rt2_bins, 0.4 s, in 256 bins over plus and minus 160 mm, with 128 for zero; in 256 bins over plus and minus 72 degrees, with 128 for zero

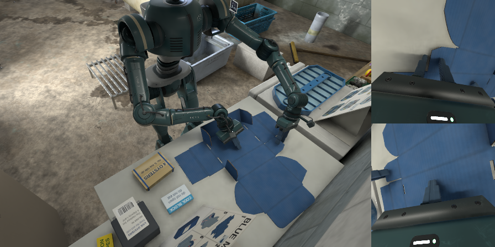R 549 -10 18, 53 27 -80, -8 -93 -37, 0. L 644 176 21, 22 -29 -93, -9 -96 27, 30. Base. Camera 803 -549 802, -49 41 -77, 60 80 4

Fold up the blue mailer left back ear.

0 128 128 128 128 128 128 254 127 121 138 113 129 128 185 128 128 128
